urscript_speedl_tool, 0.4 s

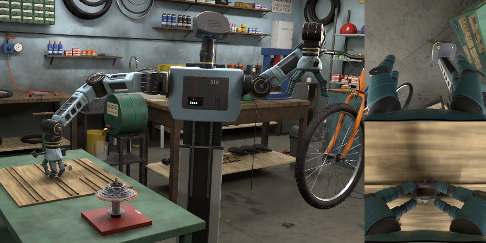R -535 584 1783, 0 100 0, -57 0 82, 30, tips 19 -23 110, 19 24 110, -19 24 110, -19 -23 110. L 470 151 1581, 0 100 0, -100 0 3, 112, tips 19 66 131, 19 -66 131, -19 -66 131, -19 66 131. Base. Camera 595, 1 17 98, 100 -4 0

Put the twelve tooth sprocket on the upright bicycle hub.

speedl(in_tool([0.001, 0.001, -0.022, 0.00, 0.00, 0.00]), a=5) # right
rq_move(221) # right
set_thumb([0.000, 0.000, 0.000]) # right
set_index([0.000, 0.000, 0.000]) # right
set_middle([0.000, 0.000, 0.000]) # right
set_ring([0.000, 0.000, 0.000]) # right
speedl(in_tool([0.000, 0.000, 0.000, 0.00, 0.00, 0.00]), a=5) # left
rq_move(0) # left
set_thumb([0.000, 0.000, 0.000]) # left
set_index([0.000, 0.000, 0.000]) # left
set_middle([0.000, 0.000, 0.000]) # left
set_ring([0.000, 0.000, 0.000]) # left
set_base([0.000, 0.000, 0.000])
